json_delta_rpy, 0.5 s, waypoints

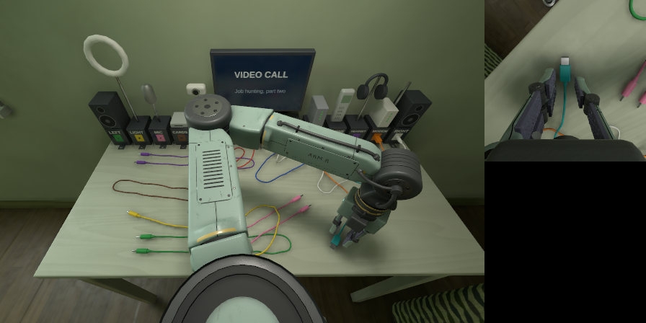R 442 -262 44, -4 3 -100, 64 77 0, 28. Base. Head 0 50. Camera 233 0 580, 65 0 -76, 0 -100 0

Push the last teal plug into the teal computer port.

{"arm": {"position": {"x": 2.0, "y": -4.0, "z": -26.0}, "rotation": {"roll": -0.1, "pitch": -0.4, "yaw": 0.2}, "grip": 0.00}}
